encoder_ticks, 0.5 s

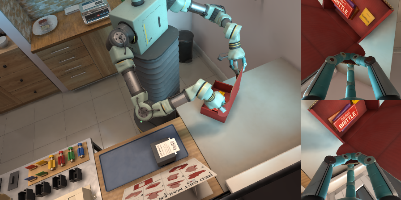R joints 47 29 -45 100 80 -95 51, 584 -99 965, 39 38 -84, 78 34 52, 0, tips 0 -6 145, 5 2 146, -9 4 146. L joints 49 43 -54 109 78 -86 62, 561 169 965, 45 -31 -84, -83 20 -52, 0, tips 0 4 146, 5 -4 146, -9 -5 146. Torso joints 461. Base. Camera 672 -642 1802, -44 37 -82, 79 59 -16
2582,2373,1533,3187,2960,965,2625,0,0,-6,145,5,2,146,-9,4,146,2605,2534,1434,3288,2933,1074,2754,0,0,4,146,5,-4,146,-9,-5,146,461,0,0,2048

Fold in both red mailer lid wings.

2477,2267,1518,3334,2675,764,3223,32,0,18,128,-25,-15,117,22,-13,119,2516,2400,1428,3410,2704,757,3425,34,0,-21,127,-24,14,119,23,14,118,461,0,0,2048
